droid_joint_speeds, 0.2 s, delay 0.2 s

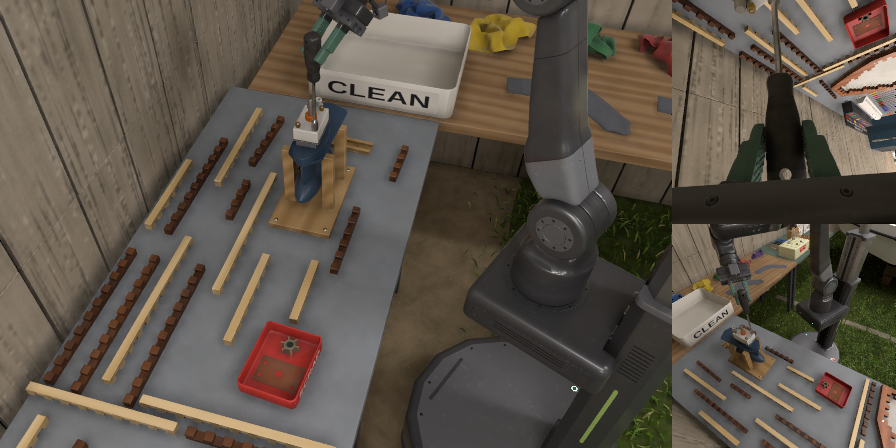R joints 5 28 62 48 86 94, 601 80 434, 13 74 -66, -98 18 1, 32. Torso joints 439. Base. Camera -104 867 1115, 43 -52 -74, -77 -64 0

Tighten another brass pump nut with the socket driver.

[-0.10, -0.25, 0.35, -0.11, -0.65, 0.50, 1.00, 0.000, 0.000, 0.000, 0.00]
